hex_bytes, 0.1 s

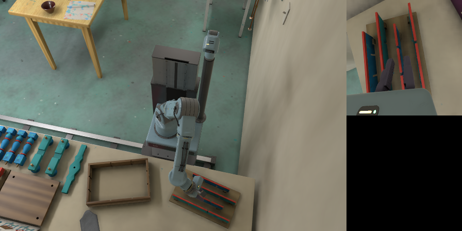R 164 1459 435, 64 70 -31, -42 -1 -91, 22. Base. Camera 1554, 1 85 53, 100 -1 0

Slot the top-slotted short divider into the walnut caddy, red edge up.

8107DD8107FD7F6812B1D800800800
